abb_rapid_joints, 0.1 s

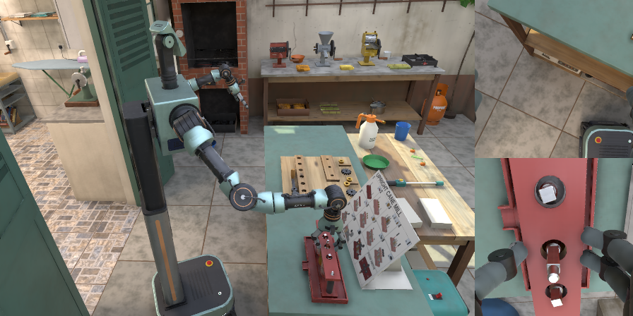R joints 24 45 63 39 -94 6, 487 -587 136, 0 -1 -100, 91 -41 0, 46, tips 0 -32 145, 12 31 146, -12 31 147. L joints 13 63 102 -119 83 -79, 543 487 310, 44 0 -90, 0 -100 0, 126, tips 0 75 145, 12 -74 147, -12 -74 147. Torso joints 880. Base. Camera -101 -1307 1100, 27 80 -53, 94 -34 -4
T_ROB_R: MoveAbsJ [24.2,44.7,62.9,39.4,-93.7,5.7], vmax, fine, tool0;
T_ROB_R: g_MoveTo 45.5;
T_ROB_R: Set_thumb [0.0,-31.8,145.1];
T_ROB_R: Set_index [11.5,30.8,146.3];
T_ROB_R: Set_middle [-11.5,30.8,146.5];
T_ROB_L: MoveAbsJ [13.3,62.5,102.2,-119.2,83.0,-79.1], vmax, fine, tool0;
T_ROB_L: g_MoveTo 126.1;
T_ROB_L: Set_thumb [0.0,75.1,145.4];
T_ROB_L: Set_index [11.5,-74.1,146.5];
T_ROB_L: Set_middle [-11.5,-74.1,146.5];
Set_torso [880.2];
Set_base [0.0,0.0,0.0];

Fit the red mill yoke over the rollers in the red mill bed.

T_ROB_R: MoveAbsJ [24.0,44.5,62.9,39.2,-93.5,5.7], vmax, fine, tool0;
T_ROB_R: g_MoveTo 30.6;
T_ROB_R: Set_thumb [0.0,-0.8,134.0];
T_ROB_R: Set_index [11.5,5.7,138.3];
T_ROB_R: Set_middle [-11.5,4.8,138.5];
T_ROB_L: MoveAbsJ [13.0,62.9,102.1,-118.9,82.5,-79.1], vmax, fine, tool0;
Set_base [-0.1,-0.2,0.0];
